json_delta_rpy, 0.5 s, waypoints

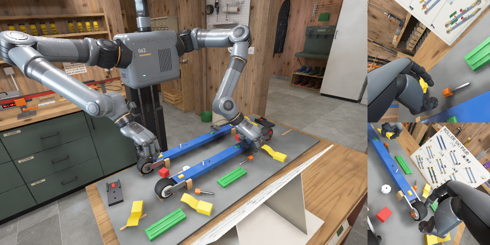R 451 -250 163, 0 0 -100, 91 42 0, 18, tips 17 22 124, 26 70 125, 6 44 75, -13 40 66. L 582 171 79, -5 36 -93, -98 -18 -1, 13, tips 17 -26 123, 25 -67 125, 6 -44 75, -13 -40 67. Base. Camera 1001 -462 576, -74 50 -45, 59 81 -6

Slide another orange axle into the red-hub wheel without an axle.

{"right": {"position": {"x": -0.2, "y": 0.1, "z": 0.1}, "thumb": {"thumb_x": -0.6, "thumb_y": -0.6, "thumb_z": -0.1}, "index": {"index_x": -0.3, "index_y": -0.5, "index_z": -0.1}, "middle": {"middle_x": 0.0, "middle_y": 0.3, "middle_z": -0.2}, "ring": {"ring_x": -0.2, "ring_y": -0.5, "ring_z": -0.7}}, "left": {"position": {"x": 2.0, "y": -0.7, "z": -50.5}, "rotation": {"roll": 0.1, "pitch": -0.3, "yaw": 1.6}, "thumb": {"thumb_x": 0.1, "thumb_y": 0.2, "thumb_z": 0.0}, "index": {"index_x": -0.2, "index_y": -0.1, "index_z": 0.0}, "middle": {"middle_x": 0.0, "middle_y": 0.0, "middle_z": 0.1}, "ring": {"ring_x": -0.1, "ring_y": 0.0, "ring_z": 0.1}}}
